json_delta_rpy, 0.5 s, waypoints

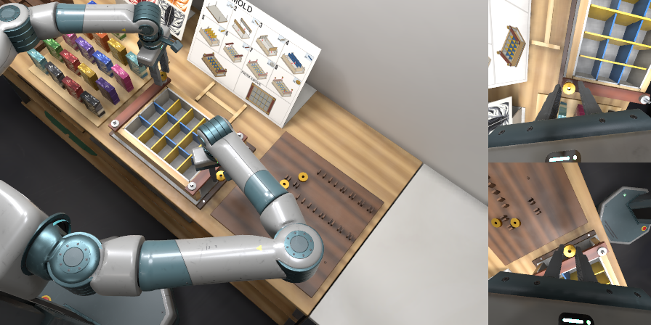R 476 -321 125, 1 0 -100, -66 75 -1, 27. L 688 9 121, -1 0 -100, -99 -13 1, 42. Camera 45 -619 1379, 36 19 -91, 47 -88 0

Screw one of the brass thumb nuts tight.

{"right": {"position": {"x": -58.2, "y": 62.4, "z": 19.7}, "rotation": {"roll": 0.0, "pitch": 0.7, "yaw": 16.0}, "grip": 0.01}, "left": {"position": {"x": 0.7, "y": -0.1, "z": 0.0}}}
